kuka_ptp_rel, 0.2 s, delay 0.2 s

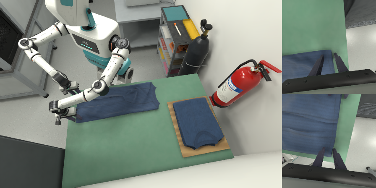R joints 91 22 -111 102 -89 65 41, 395 -46 815, -6 8 -99, 61 -78 -10, 34. L joints 79 7 -91 52 -98 86 83, 563 85 815, -6 8 -100, 61 -78 -9, 44. Torso joints 358. Base. Camera 595 689 1823, -40 -24 -88, -48 87 -2

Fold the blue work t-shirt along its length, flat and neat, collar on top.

R: PTP_REL {A1 -0.34, A2 -0.05, A3 0.35, A4 -0.43, A5 0.75, A6 -0.06, A7 -0.61}
R: GRIP(24.2)
L: PTP_REL {A1 0.02, A2 -0.10, A3 -0.07, A4 -0.33, A5 0.17, A6 0.54, A7 -0.22}
L: GRIP(23.6)
